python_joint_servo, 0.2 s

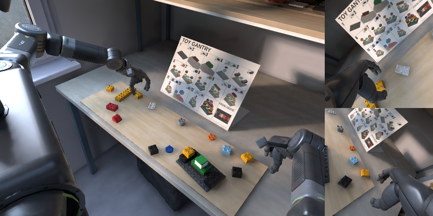R joints 75 28 -84 57 93 -46 -23, 636 -149 90, 0 0 -100, 70 71 1, 53, tips 15 13 125, 24 81 126, 6 81 125, -10 40 67, -21 39 60. L joints 82 75 -107 87 70 -30 30, 494 480 68, 0 -1 -100, -100 -5 0, 53, tips 15 -13 124, 24 -81 125, 7 -81 125, -10 -40 66, -21 -39 60. Torso joints 351. Base. Camera 73 -343 705, 43 64 -63, 83 -56 0
right.servo_j([1.309, 0.497, -1.470, 0.996, 1.630, -0.800, -0.403])
right.gripper.move(0.053)
right.move_thumb(0.015, 0.013, 0.125)
right.move_index(0.024, 0.081, 0.126)
right.move_middle(0.006, 0.081, 0.125)
right.move_ring(-0.010, 0.040, 0.067)
right.move_little(-0.021, 0.039, 0.060)
left.servo_j([1.432, 1.305, -1.860, 1.527, 1.220, -0.529, 0.522])
left.gripper.move(0.053)
left.move_thumb(0.015, -0.013, 0.124)
left.move_index(0.024, -0.081, 0.125)
left.move_middle(0.007, -0.081, 0.125)
left.move_ring(-0.010, -0.040, 0.066)
left.move_little(-0.021, -0.039, 0.060)
torso.move(0.351)
base.move(0.000, 0.000, 0.000)

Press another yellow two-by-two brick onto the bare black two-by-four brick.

right.servo_j([1.310, 0.498, -1.469, 0.996, 1.630, -0.801, -0.403])
right.move_index(0.023, 0.081, 0.125)
left.servo_j([1.415, 1.295, -1.868, 1.430, 1.342, -0.483, 0.373])
left.move_thumb(0.015, -0.012, 0.124)
